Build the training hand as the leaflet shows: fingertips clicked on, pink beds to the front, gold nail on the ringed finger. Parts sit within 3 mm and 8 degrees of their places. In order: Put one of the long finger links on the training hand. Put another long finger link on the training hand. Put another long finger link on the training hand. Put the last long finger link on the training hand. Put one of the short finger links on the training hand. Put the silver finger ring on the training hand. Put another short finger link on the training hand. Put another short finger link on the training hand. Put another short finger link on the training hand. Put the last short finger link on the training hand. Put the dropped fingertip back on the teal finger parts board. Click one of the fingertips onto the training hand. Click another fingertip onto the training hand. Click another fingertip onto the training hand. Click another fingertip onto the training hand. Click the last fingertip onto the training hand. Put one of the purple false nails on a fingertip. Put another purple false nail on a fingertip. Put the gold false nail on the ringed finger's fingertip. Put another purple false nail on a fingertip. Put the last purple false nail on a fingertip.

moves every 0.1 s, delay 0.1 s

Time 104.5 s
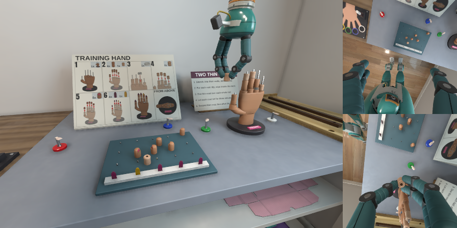C523 R545511358498600503454497589006t500489645i512513647m488510646e603455307 L478465306500600500589500545126t500575645i512426647m488426647e429429254 E472522

R552476533501524500500
R549486531501522500500
R540501525501518499500
R529512519501514499500
R516514511501508499500
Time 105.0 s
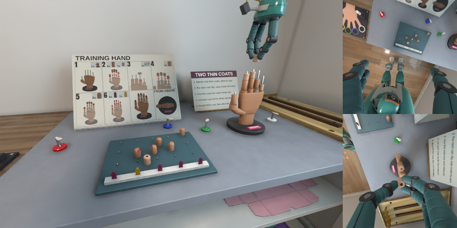C523 R572501374499600504494495600006t500489645i512513647m488510646e605453305 L478465306500600500589501545126t500575645i512426647m488426647e429429254 E472522

R507509505
R502504501500501500500
hold
hold
hold
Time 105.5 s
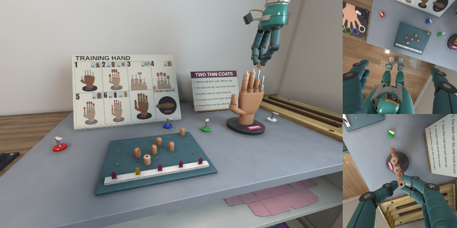C523 R576505377500600505502495600006t500489645i512513647m488510646e605455305 L478465306500600500589501545126t500575645i512426647m488426647e429429254 E472522

hold
R501501500500500501500t500511496i500488496m500496499
R501503499499500502500
R501505499499500502500
R500506500
R500509500e501499499
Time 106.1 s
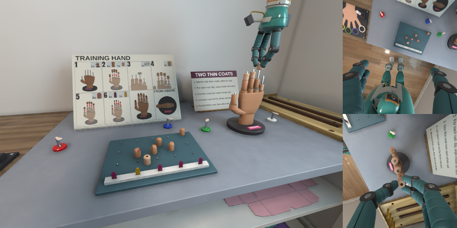C523 R577507377498600504502496600006t500489645i512513647m488511646e606455305 L478465306500600500589501545126t500575645i512426647m488426647e429429254 E472522

R500512500
R500513501
R500514500
R500511500
R500506500t500508497i500490496
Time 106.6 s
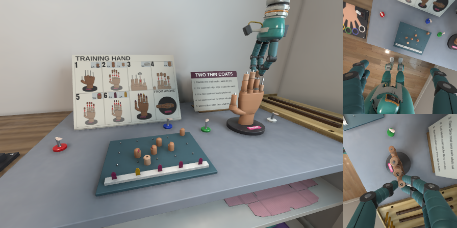C523 R577514377498600504502496600006t500489645i512513647m488511646e606456305 L478465306500600500589501545126t500575645i512426647m488426647e429429253 E472522

Rt500503499i500497499m500499500
Rt500499500i500501500m500501500
Rt500498500i500502500m500502500
Rt500497500i500503500m500504500
Rt500496500i500504500m500505500
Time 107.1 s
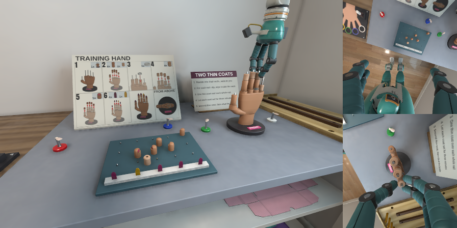C523 R577515377498600504502496600010t500487646i512515648m488512647e606457305 L478465306500600500589501545126t500575645i512426647m488426647e429429253 E472522

Rt500493499i500506499m500508500
Rt500495500i500503499m500505500
Rt500497500i500501499m500502500
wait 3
R500497500
R498493499
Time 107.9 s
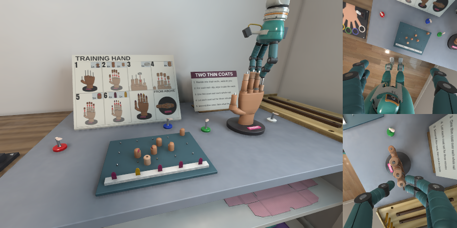C523 R577515377498600504502496600021t500480646i512519647m488518647e606457305 L478465306500600500589501545126t500575645i512426647m488426647e429429253 E472522

R493483496500502500500
R486475492500505500500
R474475484500510500500
R463482477499514500500
R455498473499517500500
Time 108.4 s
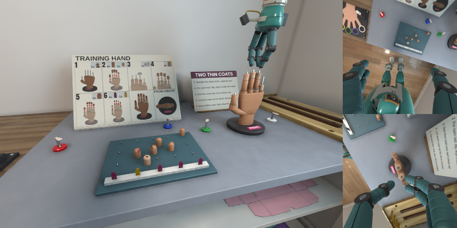C523 R570505373498600504510496599021t500480646i512519647m488518647e606454304 L478465306499600500589501545126t500575645i512426647m488426647e429429253 E472522

R450514471499519500500
R448525469498520500500e490505508
R449529470498520500500e485506511
R450531470499520500500
R450531470499520501500
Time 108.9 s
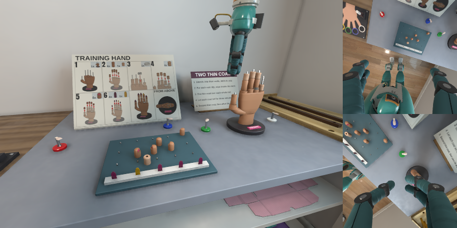C523 R544512358500600503543497590021t500480646i512519647m488518647e601455308 L478465306500600500589501545126t500575645i512426647m488426647e429429254 E472522

R450532470499519501500
R449532470499520501500
R449532469499520500500
R449531470499520500500
R449531470499520501500e459518512
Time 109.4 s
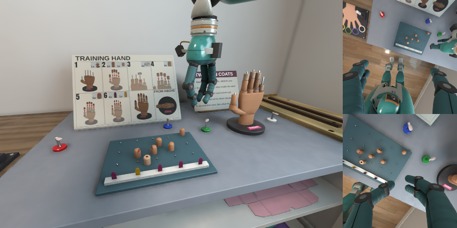C523 R519528343501600502570498571021t500480646i512519647m488518647e587464316 L478465306499600500589501545126t500575645i512426647m488426647e429429253 E472522

R450531470499519501500e457518510
R453531472499518501500
R459531475499517501500
R470526483500512501500
R482521489500507500500
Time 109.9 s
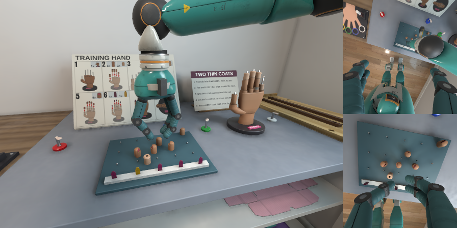C523 R490546326500600500591500541021t500480646i512519647m488518647e564474321 L478465306499600500589501545126t500575645i512426647m488426647e429429254 E472522

R491513495
R497507499500501501500
hold
hold
hold
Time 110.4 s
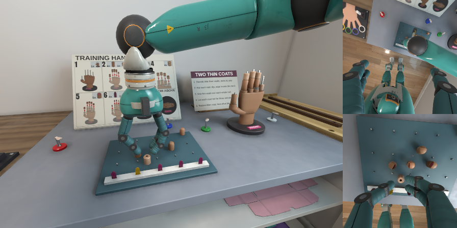C523 R485553323500600500594500534021t500480646i512519647m488518647e559479321 L478465306500600500589501545126t500575645i512426647m488426647e429429254 E472522

hold
R501505499
R501510499
R501512500
R500511501t500505500i500496500m500496500
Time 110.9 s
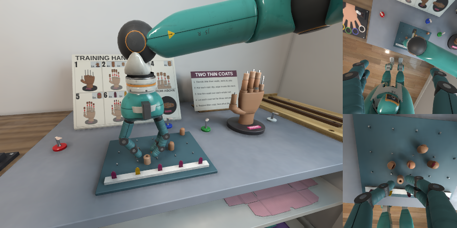C523 R486555323500600500594500534021t500480646i512519647m488518647e559480321 L478465306500600500589501545126t500575645i512426647m488426647e429429254 E472522

R500509500t500506500i500495500m500495500
R500505500i500495500m500495500
R500502500t500506500i500495500m500495500
Rt500506500i500495500m500495500
Rt500501500i500498500m500499500
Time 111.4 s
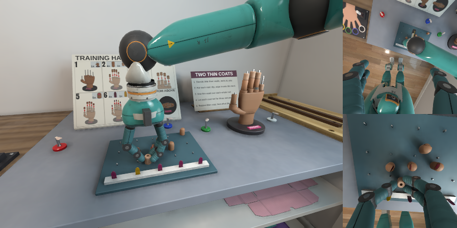C523 R486559323500600500594500534010t500487646i512514647m488513647e558482321 L478465306500600500589501545126t500575645i512426647m488426647e429429254 E472522

Rt500504498i500497499m500497499
R500500500t500508496i500494497m500494497
R500499500t500512494i500492496m500492496
R501495501t500511495
R507488504500498500500i500491497m500493498
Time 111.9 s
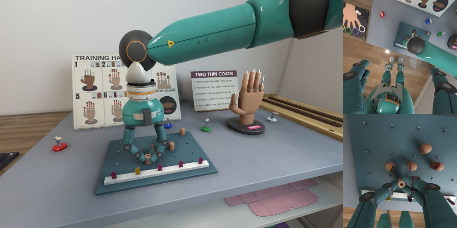C523 R486559323500600500594500535007t500488645i512513646m488511646e558482321 L478465306500600500589501545126t500575645i512426647m488426647e429429254 E472522

R515481508500495500500
R527474516501491499500i500490496
R538470523501487499500
R547468527500484499500
R552467530500483499500
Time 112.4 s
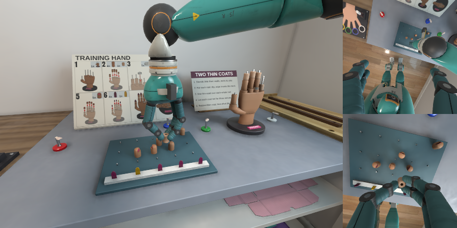C523 R497547330501600501589499546005t500489645i512513646m488510646e570474321 L478465306500600500589500545126t500575645i512426647m488426647e429429254 E472522

R552467530500483499500
R552467530500482499500e539475486
R552467531500482499500
R552467531501482499500
R552468530501482499500
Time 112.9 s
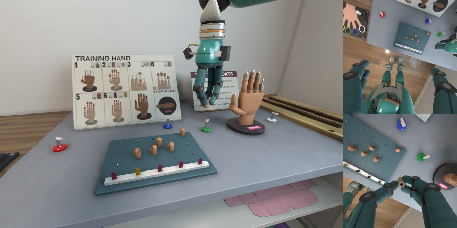C523 R528528347501600502567498574005t500489645i512513646m488510646e592462314 L478465306500600500589500545126t500575645i512426647m488426647e429429253 E472522

R553466531501482499500
R553466531501482499500
R553467531501482499500
R552468530501482499500
R551471530501482499500
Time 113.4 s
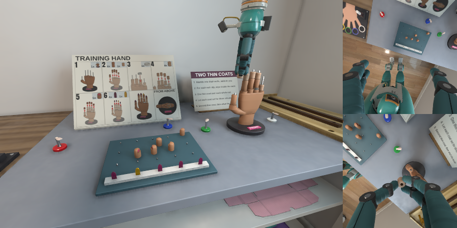C523 R557510364501600504539496592005t500489645i512513646m488510646e605454306 L478465306500600500589500545126t500575645i512426647m488426647e429429254 E472522

R549481529501483499500
R546494527501484499500
R536509521501488499500
R523519515501492500500e500505501
R512518508500495500500e500504500
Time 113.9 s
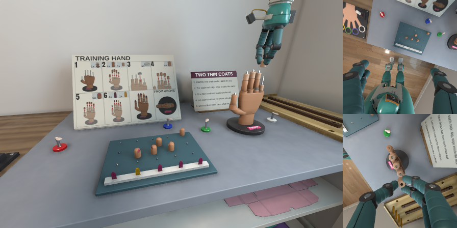C523 R580506377500600505514495599005t500489645i512513646m488510646e606454304 L478465306500600500589501545126t500575645i512426647m488426647e429429253 E472522

R504511503e500502500
R500505500
R499501500501500499500
R500500500
hold
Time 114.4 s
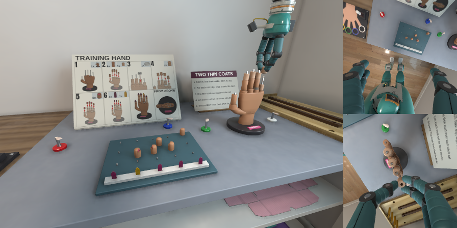C523 R582510379501600505510495599005t500489645i512513646m488510646e606455305 L478465306500600500589501545126t500575645i512426647m488426647e429429254 E472522

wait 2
R500501499
R501503498501500500500
R501505499
R501506500
R500509500
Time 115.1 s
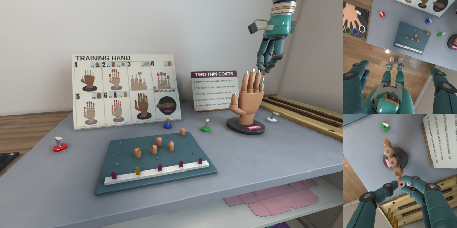C523 R582511378501600506510494599005t500489645i512513646m488510646e607455304 L478465306500600500589501545126t500575645i512426647m488426647e429429254 E472522

R500512500
R500514500
R500514500
R500511500
R500506500t500507497i500492497m500496498
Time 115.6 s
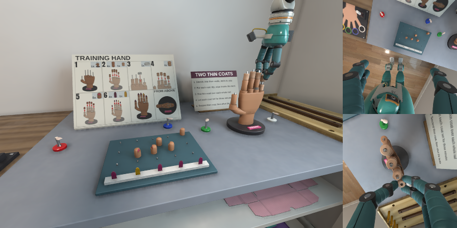C523 R582518378501600506510494599005t500489645i512513646m488510646e608457304 L478465306500600500589501545126t500575645i512426647m488426647e429429254 E472522

Rt500502499i500497499m500499499
R500501500t500499500i500501500m500501500
Rt500498500i500502500m500502500
Rt500497500i500503500m500503500
Rt500496500i500504500m500504500
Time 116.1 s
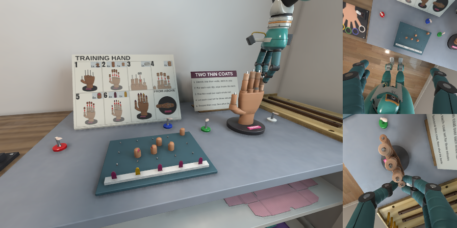C523 R582519378501600506510494599009t500487645i512515647m488511646e608457304 L478465306500600500589501545126t500575645i512426647m488426647e429429254 E472522

Rt500494500i500505500m500507500
Rm500507500
Ri500501500m500504500
Ri500499500
hold
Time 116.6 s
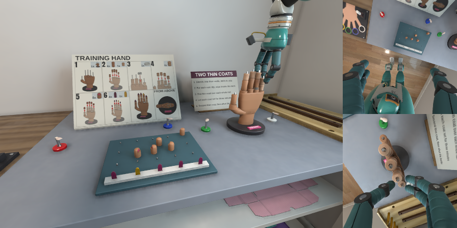C523 R582519378501600506510494599022t500481645i512519647m488519646e608457304 L478465306500600500589501545126t500575645i512426647m488426647e429429254 E472522

hold
R500497500
R499493500
R495483499500504500500
R489474497500510500500
R477467494500519501500
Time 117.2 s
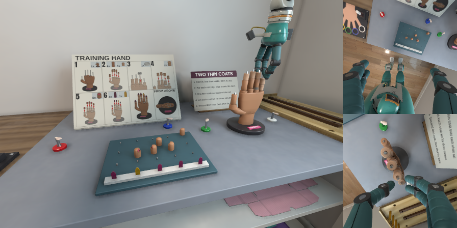C523 R581514378501600506515494599021t500481645i512519647m488519646e607456304 L478465306499600500589501545126t500575645i512426647m488426647e429429254 E472522

R467467491499527501500
R460478489498532500500
R457492488498536500500
R455510488499538501500
R455525489499538501500e484506510
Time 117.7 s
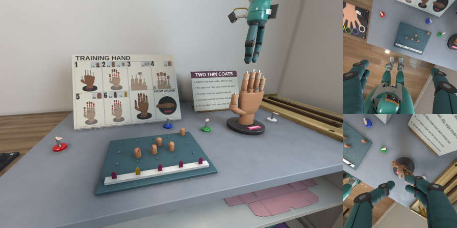C523 R561503373503600504565495576021t500481645i512519647m488519646e602453308 L478465306500600500589501545126t500575645i512426647m488426647e429429254 E472522

R455536488498538501500
R455539488499538502500
R456542488500538502500
R456542488500538502500
R455543488499538502500
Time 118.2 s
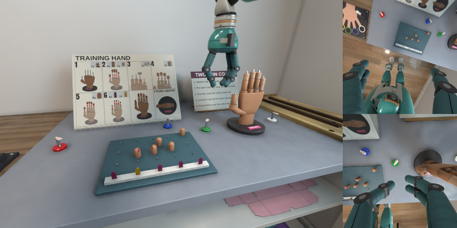C523 R537524366503600501599497516021t500481645i512519647m488519646e592460314 L478465306499600500589501545126t500575645i512426647m488426647e429429254 E472522

R455543488500538502500
R457542489500537501500
R461540490500534501500
R470535493501526501500
R480528495501517501500
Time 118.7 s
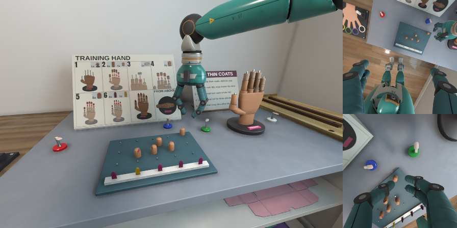C523 R514546360501600499588499453021t500481645i512519647m488519646e576472320 L478465306499600500589501545126t500575645i512426647m488426647e429429254 E472522

R490518497500509501500
R496509499500504501500
R500503500
hold
hold
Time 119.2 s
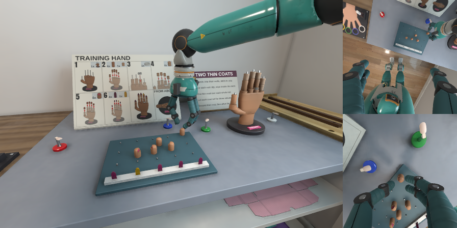C523 R510553359500600500581500442021t500481645i512519647m488519646e572477320 L478465306499600500589501545126t500575645i512426647m488426647e429429254 E472522

hold
R500505500500499500500
R501510500
R501512500500499500500
R501511500
R500509500
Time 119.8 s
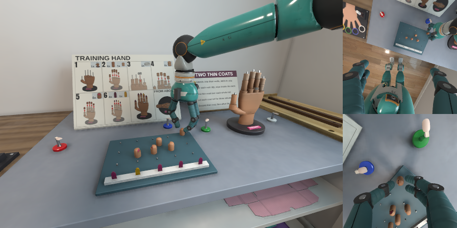C523 R511557359500600500582500443021t500481645i512519647m488519646e572478320 L478465306500600500589501545126t500575645i512426647m488426647e429429254 E472522

R500506500t500503500i500496500m500497500
R500504500t500504500i500495500m500496500
R500503500i500495500
Rt500504501i500495500m500496501
Rt500504501i500495500m500496501
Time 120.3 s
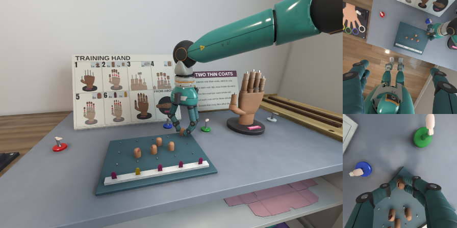C523 R511560359500600500582500443014t500484645i512514647m488515646e571480320 L478465306500600500589501545126t500575645i512426647m488426647e429429254 E472522

Rt500505500i500495500m500495500
Rt500500499i500494500m500499500
Rt500508497i500495498m500494498
R500498500t500520490i500487493m500485493e499495501
R502494500500497499500t500529484i500481489m500478489
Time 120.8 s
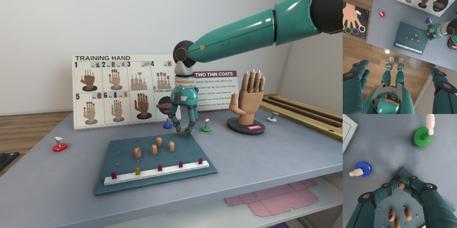C523 R511560359500600500582500443007t500487646i512509647m488513647e571480320 L478465306500600500589501545126t500575645i512426647m488426647e429429254 E472522

R507484502500490499500t500522489i500486493m500481492
R515474504500482500500i500490495m500478490
R525463507500471500500t500519490i500495498m500475488
R534457509500461499500m500474487
R538455511500455499500t500521488i500494498m500472486
